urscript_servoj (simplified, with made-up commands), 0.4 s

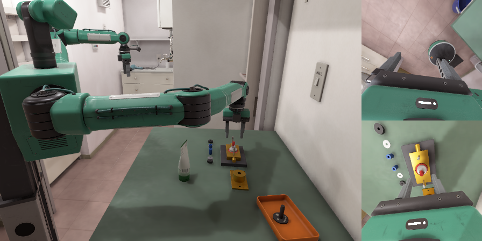R joints 92 22 -96 59 -86 87 -22, 760 -171 1121, 0 -1 -100, 86 -51 1, 53. L joints 12 120 -5 109 120 -87 14, 418 526 1319, 0 0 -100, 0 -100 0, 110. Torso joints 779. Base. Camera 189 -931 1546, 35 86 -36, 92 -38 -1
right: servoj([1.6090, 0.3755, -1.6724, 1.0287, -1.5045, 1.5155, -0.3886])
right: rq_move(132)
left: servoj([0.2027, 2.0870, -0.0881, 1.9092, 2.0918, -1.5256, 0.2521])
left: rq_move(0)
set_torso([0.779])
set_base([0.000, 0.000, 0.0000])

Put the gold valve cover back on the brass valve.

right: servoj([1.6228, 0.4966, -1.6707, 1.1603, -1.5070, 1.5228, -0.3780])
right: rq_move(122)
left: servoj([0.2032, 2.0878, -0.0874, 1.9106, 2.0923, -1.5256, 0.2535])
set_base([0.000, 0.000, 0.0004])
